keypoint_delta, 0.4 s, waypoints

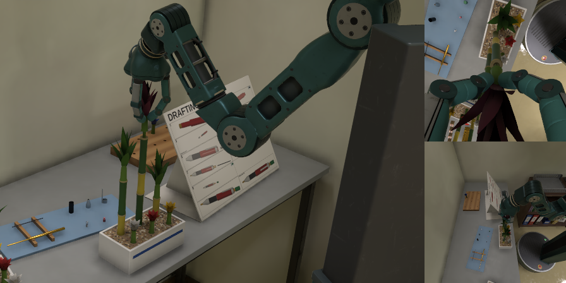R -89 633 1428, 0 100 0, 60 0 -80, 7, tips 0 -11 153, 11 7 152, -10 6 153. Base. Camera 988, 4 43 90, 100 -10 0

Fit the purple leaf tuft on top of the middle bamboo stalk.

R500502500504501495495501506t500508496i493496497m509494495 B500500500
